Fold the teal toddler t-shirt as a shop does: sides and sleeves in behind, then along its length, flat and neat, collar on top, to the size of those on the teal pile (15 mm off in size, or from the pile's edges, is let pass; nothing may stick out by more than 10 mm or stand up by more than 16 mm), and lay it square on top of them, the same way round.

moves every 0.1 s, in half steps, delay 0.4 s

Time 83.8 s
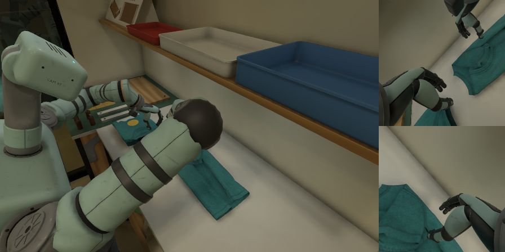C536 R508636410497600498582503557051t512508604i518571605m503571605e500558328 L460629432500600499418500443026t513480605i518442605m504441605e389610463

hold
hold
hold
hold
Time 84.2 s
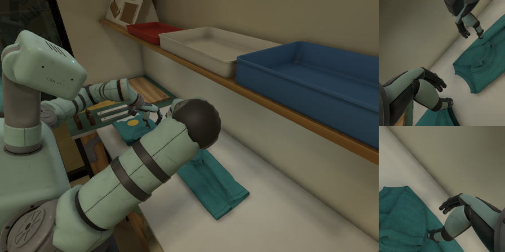C536 R508636409497600499582503557051t512508604i518571605m503571605e500558329 L461629431500600500418500443026t513480605i518442605m504441605e388610464

hold
R498496499502502501500
R496496502506508506500
R495496509510518511500
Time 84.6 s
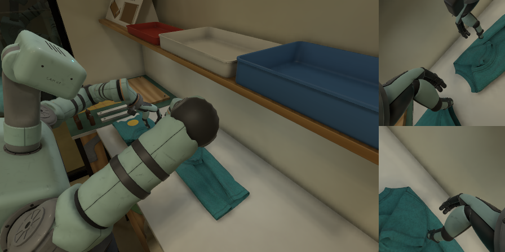C536 R508636410497600498582503557051t512508604i518571605m503571605e500558329 L461629432500600500418500443026t513480605i518442605m504441605e388610464

R494494513517530515500
R493494519522538521500
R494490525527548528500e505520510
R495490527531560533500e506522509
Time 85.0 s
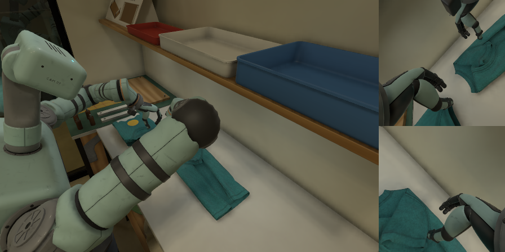C536 R507636411493600503585505552051t512508604i518571605m503571605e500559329 L461629432500600500418500443026t513480605i518442605m504441605e388610464

R496488530534568540500e508524510
R500486531538576545500e509528508
R503484530538586549500e508530510
R507486528537594554500e508532510
